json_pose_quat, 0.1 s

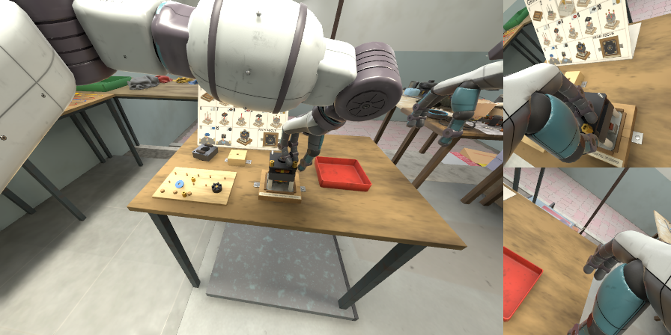R 726 -450 219, -1 0 -100, 100 -5 -1, 90, tips 22 3 153, 34 113 155, 9 113 154. L 658 -94 139, 0 -2 -100, -80 -61 1, 15, tips 22 -40 153, 34 -76 155, 9 -75 154. Base. Head 4 38. Camera 265 5 419, 79 6 -61, 7 -100 0
{"right": {"position": [0.726, -0.450, 0.219], "rotation": [0.003, -0.725, -0.688, 0.004], "gripper": 0.090, "thumb": [0.022, 0.003, 0.153], "index": [0.034, 0.113, 0.155], "middle": [0.009, 0.113, 0.154]}, "left": {"position": [0.658, -0.094, 0.139], "rotation": [0.009, 0.896, -0.444, 0.003], "gripper": 0.015, "thumb": [0.022, -0.040, 0.153], "index": [0.034, -0.076, 0.155], "middle": [0.009, -0.075, 0.154]}, "base": [0.000, 0.000, 0.000], "head": [0.075, 0.661]}

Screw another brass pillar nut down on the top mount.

{"right": {"position": [0.727, -0.449, 0.219], "index": [0.034, 0.114, 0.155]}, "left": {"position": [0.659, -0.094, 0.140], "rotation": [0.001, 0.967, -0.256, 0.000], "gripper": 0.007, "thumb": [0.022, -0.043, 0.154], "index": [0.034, -0.071, 0.155], "middle": [0.009, -0.070, 0.155]}}
